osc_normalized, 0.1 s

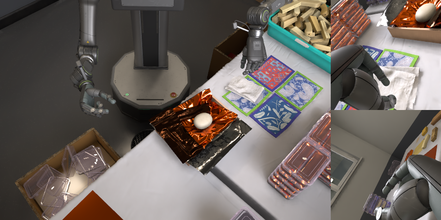R 736 -132 945, 41 89 18, 91 -42 0, 17, tips 18 31 148, 18 80 149, 7 52 89, -12 48 79, -26 46 71. L 448 460 837, -1 -7 -100, -99 -10 2, 10, tips 18 -35 148, 18 -75 149, 7 -52 89, -12 -48 79, -25 -46 71. Camera 1337 61 1842, -55 2 -84, 1 100 2

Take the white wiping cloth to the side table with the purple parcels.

[0.000, 0.000, 0.000, 0.000, 0.000, 0.000, 0.71, 0.000, 0.000, 0.000, 0.000, 0.000, 0.000, 0.000, 0.000, 0.000, 0.000, 0.000, 0.000, 0.000, 0.000, 0.000, -0.010, 0.010, -0.056, 0.000, 0.000, 0.000, 0.81, 0.000, 0.000, 0.000, 0.000, 0.000, 0.000, 0.000, 0.000, 0.000, 0.000, 0.000, 0.000, 0.000, 0.000, 0.000]
